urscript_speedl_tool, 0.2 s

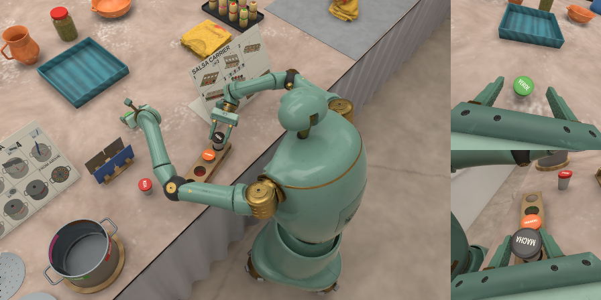R -28 1271 854, -32 53 -79, -93 0 37, 53. L -398 1256 975, -53 59 61, 76 0 65, 84. Base. Camera 1374, 0 85 53, 100 0 0

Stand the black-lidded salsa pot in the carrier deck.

speedl(in_tool([-0.071, 0.002, 0.046, 0.00, 0.00, 0.00]), a=5) # right
rq_move(151) # right
speedl(in_tool([0.000, 0.000, 0.000, 0.00, 0.00, 0.00]), a=5) # left
rq_move(60) # left
set_base([0.000, 0.000, 0.00])
